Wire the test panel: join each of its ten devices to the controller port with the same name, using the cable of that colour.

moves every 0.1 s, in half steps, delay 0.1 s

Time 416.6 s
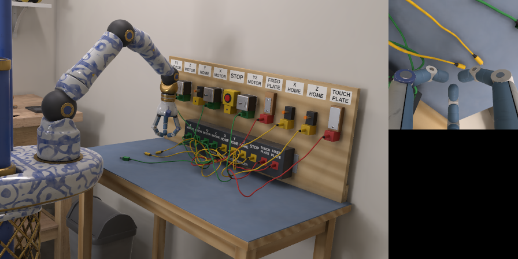C513 R478623746499600499408500538018t500483632i515508633m486509632e436520689

R507514507
hold
hold
hold
R500510500500496500500
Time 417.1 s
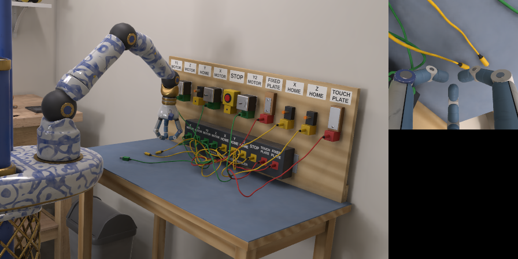C513 R480626748500600500406500535018t500483632i515508633m486509632e438522692

R500522500500492500500
R500532500500490500500
R502540499500490500500
R502548499500490500500
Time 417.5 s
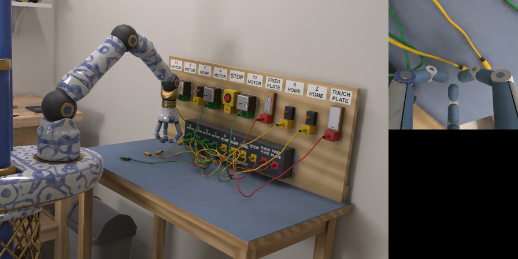C513 R480629748500600500405500531018t500483632i515508633m486509632e440524692

R501548502502490499500
R500542500
R500536500500498500500
R500528500
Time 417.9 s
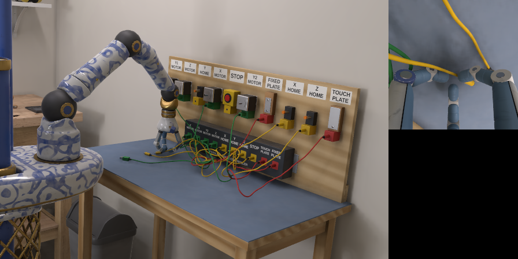C513 R480640748500600500403500524018t500483632i515508633m486509632e443529695

R500520500
hold
hold
Rt500500501
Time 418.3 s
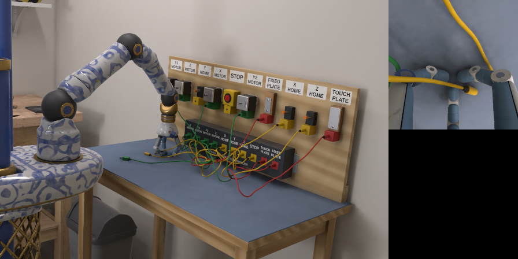C513 R480644748500600500403500524017t500483632i514508632m486508632e444531696

Rm500500501
Rt500502501i498499501m502499501
Rt500505501i496498501m504498501
Rm504497500
Rt500504500i496498500m504497500
Rt500504500i496497500m504497500
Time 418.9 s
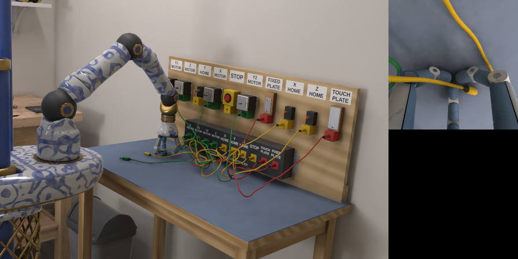C513 R480644748500600500403500524009t500488632i511506633m489506632e444531696

Rt500504500i496497500m504498500
R500504500t500504500i496498500m504498500
Rt500504501i496498501m504498501
Rt500504500i496498500
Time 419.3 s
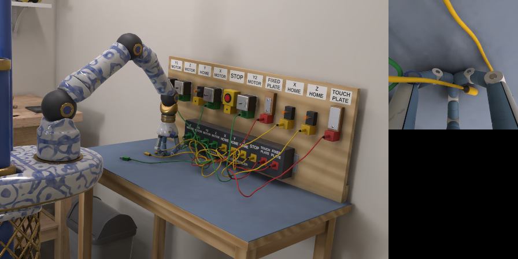C513 R480644748500600500403500524000t500492632i507504632m493504632e444531696

Rt500505500i495497500m504497500
Rt500506499m505497499
Ri494496499m506496499
Rt500507498
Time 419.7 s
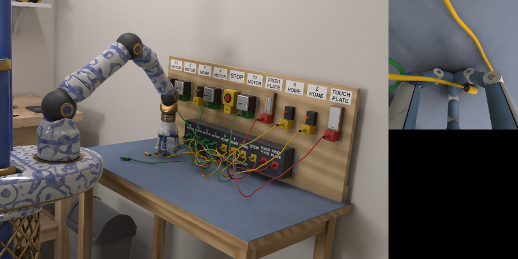C513 R480643748500600500403500524000t500493635i507504635m493504635e444531696

Rt500504497i496497497m504497497
Rt500507495i492495494m508495494
Rt500510492i488493490m511493490
Rt500511493i487492490m513492490
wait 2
R500502500
R498494501
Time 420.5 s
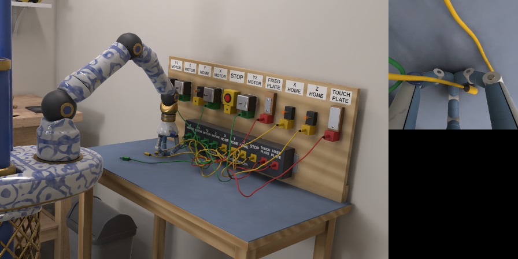C513 R480643748500600500403500524000t500494635i507504635m493504635e444531696

R498486501
R499478498
R502472499t500510492
R500466500
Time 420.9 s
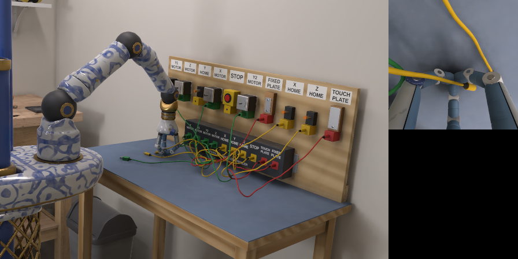C513 R480642748500600500403500524000t500494635i507504635m494505635e443529695

R500460500
R500460500
R501464502
R500472500
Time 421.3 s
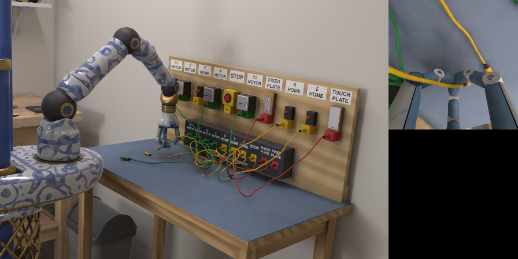C513 R480634748500600500403500524000t500494635i507504635m494505635e441525693

R500482500
hold
hold
hold
